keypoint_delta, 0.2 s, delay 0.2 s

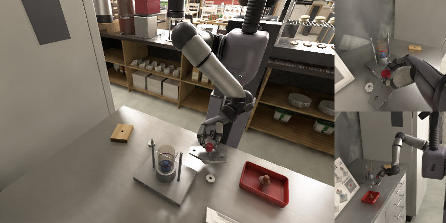R 147 415 378, -15 64 -75, -98 0 20, 18, tips 12 24 105, 20 54 105, 5 55 105, -8 34 49. Base. Camera 510, 1 59 80, 100 -2 0

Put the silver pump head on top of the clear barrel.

R497496499484500503513500498t504529488i498486495m499485493r500500498 B500500500
